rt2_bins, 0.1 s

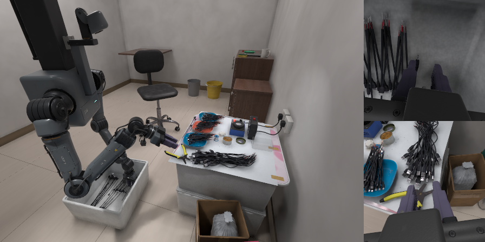R 535 -209 629, 83 1 -55, 1 -100 0, 28. L 191 54 43, -1 -3 -100, 93 -38 0, 29. Base. Camera 520 -887 1144, 7 87 -49, 100 -8 -1

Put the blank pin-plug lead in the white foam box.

0 128 128 128 128 128 128 178 128 128 139 128 128 128 178 128 128 128
